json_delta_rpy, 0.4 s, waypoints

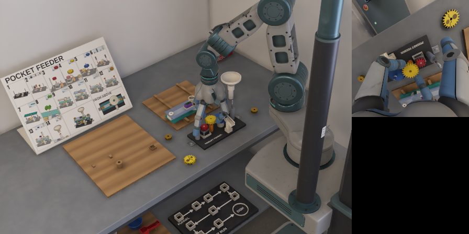R 438 78 74, 0 0 -100, 95 31 0, 38, tips 0 -29 157, 102 0 153, 0 28 157, -102 0 153. Base. Camera -590 934 1148, 65 -44 -62, -61 -79 -8

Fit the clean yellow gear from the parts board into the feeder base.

{"arm": {"position": {"x": 0.2, "y": 0.2, "z": -10.1}, "grip": 0.15, "thumb": {"thumb_x": 0.0, "thumb_y": 3.9, "thumb_z": -1.3}, "index": {"index_x": 0.1, "index_y": 0.0, "index_z": -0.1}, "middle": {"middle_x": 0.0, "middle_y": -6.5, "middle_z": -2.2}, "ring": {"ring_x": -0.1, "ring_y": 0.0, "ring_z": -0.1}}}
